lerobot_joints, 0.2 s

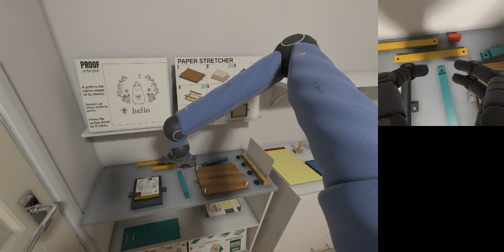R joints 117 27 -127 125 -65 -29 -72, 759 -143 84, 59 -9 -80, -23 -97 -6, 47, tips 0 -36 159, 15 34 160, -15 34 160. Torso joints 597. Base. Head -16 28. Camera 144 -29 641, 85 -24 -47, -27 -96 0
{"j1.pos": 116.8, "j2.pos": 27.4, "j3.pos": -126.7, "j4.pos": 125.2, "j5.pos": -65.2, "j6.pos": -29.4, "j7.pos": -71.7, "grip.pos": 31, "thumb_x.pos": 0.0, "thumb_y.pos": -35.6, "thumb_z.pos": 159.1, "index_x.pos": 15.2, "index_y.pos": 33.8, "index_z.pos": 160.1, "middle_x.pos": -15.2, "middle_y.pos": 34.0, "middle_z.pos": 160.0, "t1.pos": 596.8, "forward.pos": 0.0, "left.pos": 0.0, "turn_left.pos": 0.0, "pan.pos": -15.5, "tilt.pos": 27.8}

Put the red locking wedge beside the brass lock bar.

{"j1.pos": 114.0, "j2.pos": 31.8, "j3.pos": -125.8, "j4.pos": 121.6, "j5.pos": -63.9, "j6.pos": -35.6, "j7.pos": -90.5, "grip.pos": 31, "thumb_x.pos": 0.0, "thumb_y.pos": -35.3, "thumb_z.pos": 158.9, "index_x.pos": 15.2, "index_y.pos": 33.2, "index_z.pos": 160.0, "middle_x.pos": -15.2, "middle_y.pos": 33.3, "middle_z.pos": 159.9, "t1.pos": 598.1, "forward.pos": 0.0, "left.pos": 0.0, "turn_left.pos": 0.0, "pan.pos": -15.5, "tilt.pos": 27.8}
